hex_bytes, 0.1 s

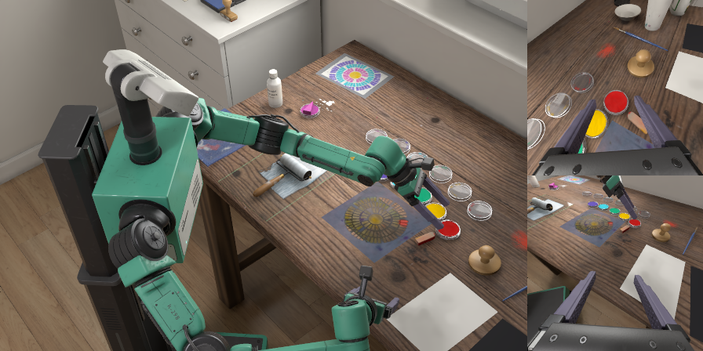R 148 1342 980, 33 64 69, 90 0 -43, 71. L 338 1375 1251, 64 73 -24, -34 0 -94, 71. Camera 1438, -6 69 72, 100 8 0

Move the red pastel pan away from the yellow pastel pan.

8008008008008008001CD7ED7FB8628008008001CA
